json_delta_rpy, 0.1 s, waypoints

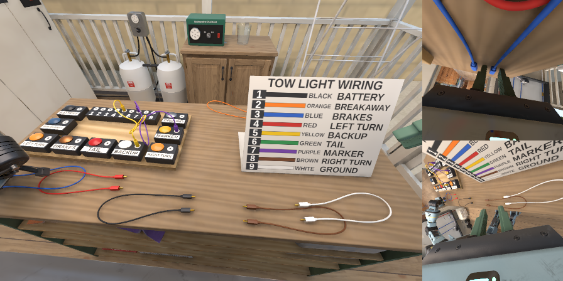R 424 -342 1120, 10 58 -81, 3 -82 -58, 26. L 369 681 876, -8 70 -71, -99 -13 -1, 26. Base. Head 5 47. Camera 177 7 1346, 68 6 -73, 8 -100 0

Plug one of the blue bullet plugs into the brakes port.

{"right": {"position": {"x": 0.2, "y": 0.6, "z": -0.5}}, "left": {"position": {"x": 0.1, "y": 0.0, "z": -0.7}}, "base": {"forward": -0.8, "left": 0.3, "turn_left": 0.0}}
